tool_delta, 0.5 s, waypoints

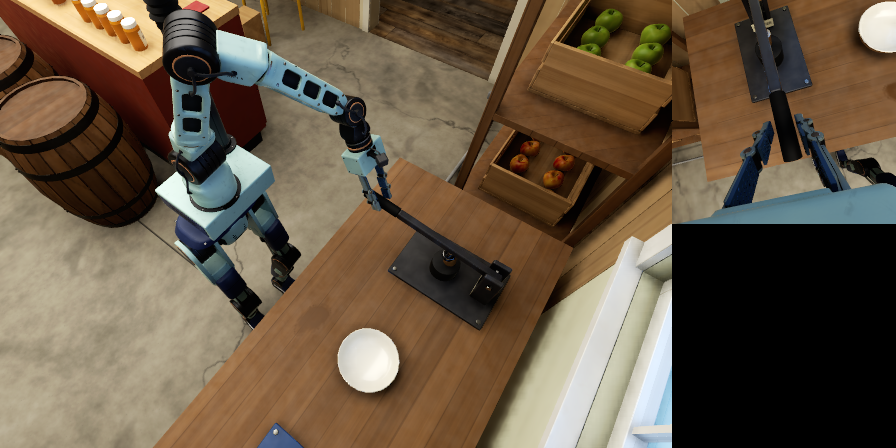R 95 866 593, 32 91 -25, -61 0 -79, 40. Camera 1047, -3 86 51, 100 3 0

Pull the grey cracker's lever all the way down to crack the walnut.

R507500475500500500501
